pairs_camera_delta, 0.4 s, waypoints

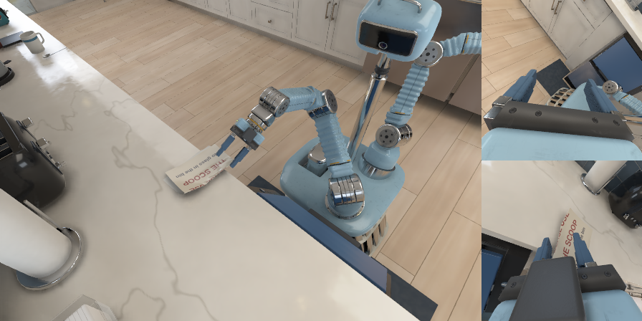R -43 -7 813, -65 76 4, -75 -63 -22, 45. L 955 -173 870, -22 97 -2, -97 -22 -11, 94. Camera 1591, -8 -64 -76

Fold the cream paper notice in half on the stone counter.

R: position x=+22 y=+7 z=+4 rotation rx=+5.9 ry=-16.3 rz=+4.7 | L: position x=+0 y=+0 z=+0 rotation rx=+0.1 ry=+0.0 rz=+0.0
